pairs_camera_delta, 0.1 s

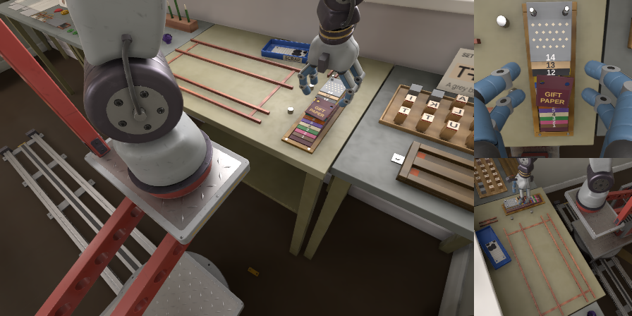R 223 -166 566, 24 45 86, 78 43 -45, 73, tips 19 -45 147, 18 44 146, -18 44 146, -18 -44 146. Base. Camera 1225, -11 -61 -78

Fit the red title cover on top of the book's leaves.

position x=-11 y=+15 z=-7 rotation rx=+1.1 ry=+0.7 rz=-1.2 grip=+1 thumb thumb_x=+0 thumb_y=+0 thumb_z=+0 index index_x=+0 index_y=+0 index_z=+0 middle middle_x=+0 middle_y=+0 middle_z=+0 ring ring_x=+0 ring_y=+0 ring_z=+0 | base forward=+0 left=+0 turn_left=+0.0
